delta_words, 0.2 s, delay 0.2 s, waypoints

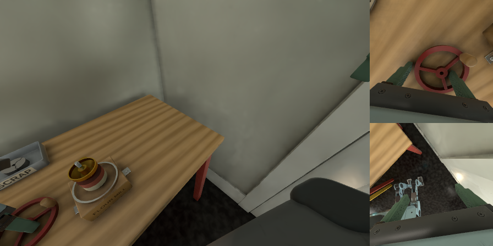R 319 66 202, 0 100 0, 93 0 35, 110. L -427 396 59, 1 100 0, 98 -1 -21, 89. Base. Camera 410, 0 68 73, 100 0 0

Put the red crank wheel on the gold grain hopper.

L left 1 tipaway 1
